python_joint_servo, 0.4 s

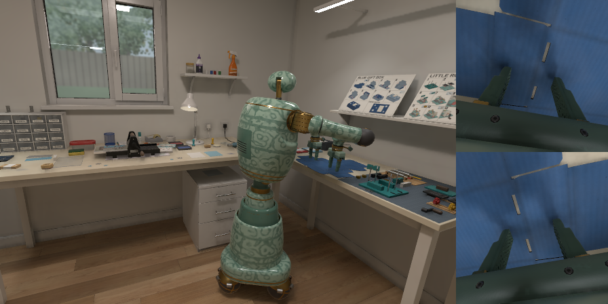R joints 87 37 -95 106 105 -93 107, 460 -140 23, 1 6 -100, -16 -98 -6, 60. L joints 86 25 -92 91 110 -96 86, 498 87 24, -2 -6 -100, -16 -99 6, 60. Torso joints 302. Base. Camera -795 -1231 501, 40 88 -26, 91 -40 4
right.servo_j([1.515, 0.654, -1.662, 1.853, 1.839, -1.617, 1.870])
right.gripper.move(0.060)
left.servo_j([1.493, 0.445, -1.597, 1.589, 1.912, -1.683, 1.502])
left.gripper.move(0.060)
torso.move(0.302)
base.move(0.000, 0.000, 0.000)

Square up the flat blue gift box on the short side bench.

right.servo_j([1.490, 0.651, -1.663, 1.840, 1.806, -1.597, 1.857])
left.servo_j([1.471, 0.443, -1.598, 1.577, 1.882, -1.663, 1.487])
